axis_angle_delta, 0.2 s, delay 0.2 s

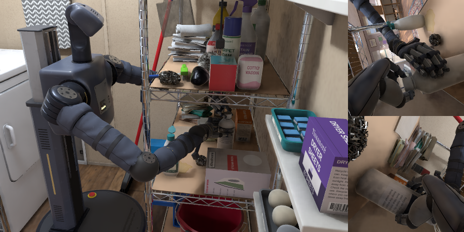R 613 157 742, 86 46 -24, -49 87 -7, 63, tips 15 11 124, 21 89 126, 4 88 125, -13 88 121, -28 85 110. L 618 166 823, 65 -55 -53, 65 76 0, 15, tips 17 -27 124, 14 -70 126, 7 -44 63, -10 -43 56, -22 -41 51. Camera 551 -1037 1347, -13 90 -41, 99 15 1

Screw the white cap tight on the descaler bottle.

right position: 0.0 0.0 0.0; rotation: 0.33 0.34 0.88 0.5; gripper: 4.8; thumb: 0.3 3.9 -1.0; index: -0.1 -2.2 -0.2; middle: 0.0 -1.4 -0.2; ring: 0.0 -0.8 0.0; little: 0.0 0.1 0.0
left position: -0.2 0.0 0.0; rotation: -0.09 0.14 -0.99 1.8; gripper: 0.0; thumb: 0.0 -3.4 -1.4; index: 0.8 4.1 -1.9; middle: 0.0 0.0 0.0; ring: 0.0 0.0 -0.1; little: 0.0 0.0 0.0
